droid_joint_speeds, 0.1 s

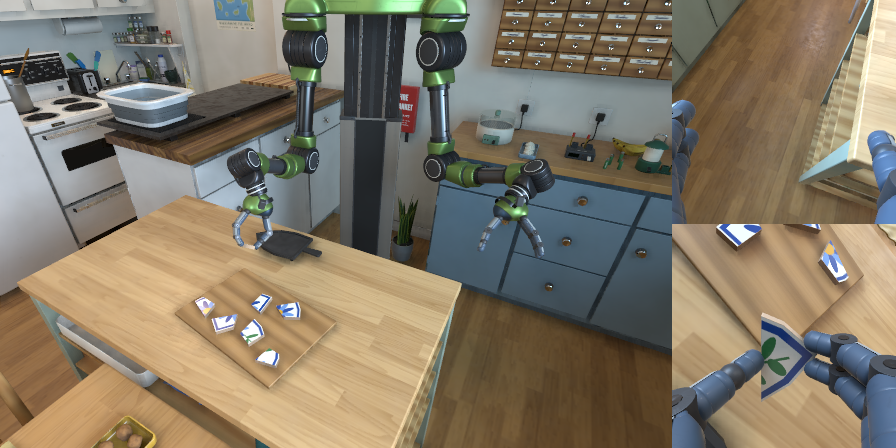R joints 18 3 112 30 -105 42, 560 -312 956, 63 -14 -77, 35 -83 43, 30, tips 0 -24 144, 12 23 146, -12 22 146. L joints 44 6 105 61 -106 41, 537 425 988, 75 -4 -65, -10 -99 -5, 126, tips 0 75 145, 12 -74 147, -12 -74 147. Torso joints 682. Base. Camera 1429 71 1591, -84 -12 -53, -14 99 0

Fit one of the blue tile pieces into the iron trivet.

[0.10, -0.12, 0.15, 0.33, -0.22, 2.06, 0.88, 0.000, 0.000, 0.000, 0.000, 0.000, 0.000, 0.000, 0.000, 0.000, 0.00, 0.00, 0.00, 0.00, 0.00, 0.00, 0.00, 0.000, 0.000, 0.000, 0.000, 0.000, 0.000, 0.000, 0.000, 0.000, 0.000, 0.000, 0.000, 0.00]
